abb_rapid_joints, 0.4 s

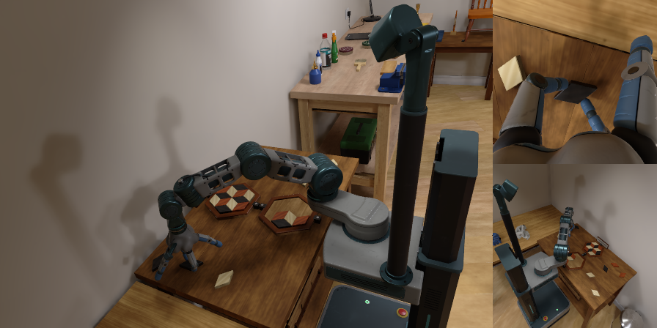R joints 13 -58 52 59 0 69 77, 582 326 45, 0 0 -100, 85 -52 0, 40, tips 0 -29 157, 117 0 144, 0 29 157, -117 0 144. Torso joints 550. Base. Camera -120 911 968, 47 -70 -54, -87 -46 -16
MoveAbsJ [12.7,-57.8,52.1,58.5,-0.3,69.3,76.8], vmax, fine, tool0;
g_MoveTo 39.6;
Set_thumb [0.0,-29.3,157.3];
Set_index [117.3,0.0,144.1];
Set_middle [0.0,29.3,157.3];
Set_ring [-116.6,0.0,144.1];
Set_torso [549.8];
Set_base [0.0,0.0,0.0];

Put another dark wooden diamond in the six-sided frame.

MoveAbsJ [31.1,-74.1,39.8,76.6,-5.9,64.4,85.8], vmax, fine, tool0;
g_MoveTo 24.6;
Set_thumb [0.0,-27.3,156.6];
Set_index [114.2,0.0,146.6];
Set_middle [0.0,25.8,156.0];
Set_ring [-114.1,0.0,146.1];
Set_base [0.1,0.0,0.0];
